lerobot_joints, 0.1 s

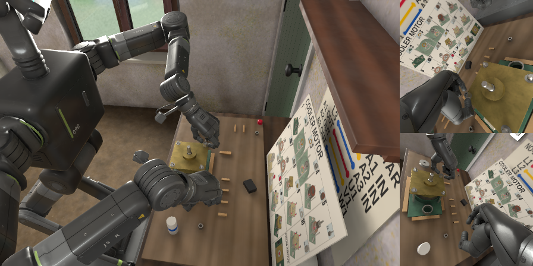R joints 98 59 -88 107 96 -60 -2, 476 -196 164, -1 -1 -100, 64 77 -1, 9, tips 18 30 106, 18 64 108, 6 43 74, -10 40 66, -21 39 60. L joints 103 33 -104 118 57 -67 65, 458 55 104, 5 11 -99, -89 45 0, 9, tips 18 -30 106, 18 -64 108, 6 -44 74, -10 -40 66, -21 -39 59. Torso joints 289. Base. Camera 546 -530 744, -13 70 -70, 99 15 -3
{"right_j1.pos": 98.1, "right_j2.pos": 59.4, "right_j3.pos": -87.6, "right_j4.pos": 107.2, "right_j5.pos": 96.4, "right_j6.pos": -59.7, "right_j7.pos": -2.5, "right_grip.pos": 9, "right_thumb_x.pos": 17.8, "right_thumb_y.pos": 29.7, "right_thumb_z.pos": 106.3, "right_index_x.pos": 17.5, "right_index_y.pos": 64.1, "right_index_z.pos": 108.1, "right_middle_x.pos": 6.3, "right_middle_y.pos": 43.1, "right_middle_z.pos": 73.6, "right_ring_x.pos": -9.8, "right_ring_y.pos": 40.3, "right_ring_z.pos": 65.7, "right_little_x.pos": -21.2, "right_little_y.pos": 38.9, "right_little_z.pos": 59.6, "left_j1.pos": 103.0, "left_j2.pos": 33.3, "left_j3.pos": -103.6, "left_j4.pos": 117.6, "left_j5.pos": 57.3, "left_j6.pos": -66.6, "left_j7.pos": 65.1, "left_grip.pos": 10, "left_thumb_x.pos": 17.6, "left_thumb_y.pos": -29.8, "left_thumb_z.pos": 106.4, "left_index_x.pos": 17.7, "left_index_y.pos": -64.4, "left_index_z.pos": 108.3, "left_middle_x.pos": 6.1, "left_middle_y.pos": -43.6, "left_middle_z.pos": 74.0, "left_ring_x.pos": -9.6, "left_ring_y.pos": -40.4, "left_ring_z.pos": 65.6, "left_little_x.pos": -21.4, "left_little_y.pos": -39.2, "left_little_z.pos": 59.3, "t1.pos": 289.1, "forward.pos": 0.0, "left.pos": 0.0, "turn_left.pos": 0.0}

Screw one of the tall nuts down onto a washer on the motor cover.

{"right_j1.pos": 98.0, "right_j2.pos": 59.4, "right_j3.pos": -87.6, "right_j4.pos": 107.1, "right_j5.pos": 96.4, "right_j6.pos": -59.6, "right_j7.pos": -2.5, "right_grip.pos": 9, "right_thumb_x.pos": 17.8, "right_thumb_y.pos": 29.7, "right_thumb_z.pos": 106.3, "right_index_x.pos": 17.5, "right_index_y.pos": 63.8, "right_index_z.pos": 108.0, "right_middle_x.pos": 6.3, "right_middle_y.pos": 43.1, "right_middle_z.pos": 73.4, "right_ring_x.pos": -9.9, "right_ring_y.pos": 40.3, "right_ring_z.pos": 65.8, "right_little_x.pos": -20.9, "right_little_y.pos": 38.9, "right_little_z.pos": 59.6, "left_j1.pos": 102.2, "left_j2.pos": 24.0, "left_j3.pos": -102.3, "left_j4.pos": 114.2, "left_j5.pos": 58.3, "left_j6.pos": -87.7, "left_j7.pos": 93.6, "left_grip.pos": 10, "left_thumb_x.pos": 17.9, "left_thumb_y.pos": -29.6, "left_thumb_z.pos": 106.2, "left_index_x.pos": 18.4, "left_index_y.pos": -63.7, "left_index_z.pos": 108.2, "left_middle_x.pos": 6.6, "left_middle_y.pos": -43.7, "left_middle_z.pos": 74.2, "left_ring_x.pos": -9.6, "left_ring_y.pos": -40.5, "left_ring_z.pos": 65.7, "left_little_x.pos": -21.3, "left_little_y.pos": -39.2, "left_little_z.pos": 59.4, "t1.pos": 289.6, "forward.pos": 0.0, "left.pos": 0.0, "turn_left.pos": 0.0}
